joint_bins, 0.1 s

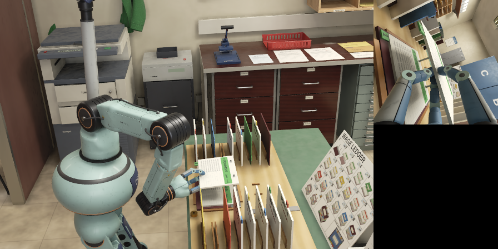R joints 43 76 129 -81 -99 23, 372 -38 104, 83 56 2, 42 -64 64, 1, tips 0 -8 145, 9 7 146, -6 0 145. Torso joints 321. Base. Camera 309 -1528 1058, 1 90 -44, 100 -4 -5

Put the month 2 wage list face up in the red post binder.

127 131 125 130 132 132 37 128 128 128 128 128 128 128 128 128 128 128 128 128
